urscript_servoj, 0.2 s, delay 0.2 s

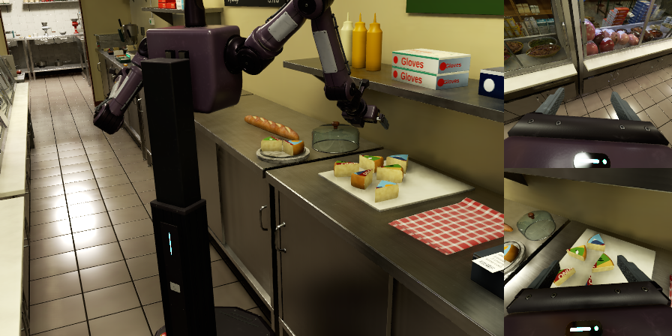R joints 20 130 -88 128 34 1 -88, 349 -497 239, 82 0 -57, 0 -100 0, 110. L joints -38 18 62 130 -38 -109 -70, 117 631 250, -43 70 -57, 85 52 0, 89. Torso joints 898. Base. Camera -1274 -1162 688, 77 55 -33, 57 -82 -5
servoj([0.3462, 2.2677, -1.5422, 2.2304, 0.5966, 0.0223, -1.5394]) # right
rq_move(0) # right
servoj([-0.6628, 0.3075, 1.0759, 2.2626, -0.6693, -1.9027, -1.2171]) # left
rq_move(48) # left
set_torso([0.898])
set_base([0.000, 0.000, 0.0000])

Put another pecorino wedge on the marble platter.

servoj([0.3470, 2.2646, -1.5464, 2.2233, 0.5996, 0.0276, -1.5378]) # right
servoj([-0.6644, 0.3033, 1.0759, 2.2711, -0.6693, -1.9064, -1.2169]) # left
set_base([0.010, 0.031, 0.1228])
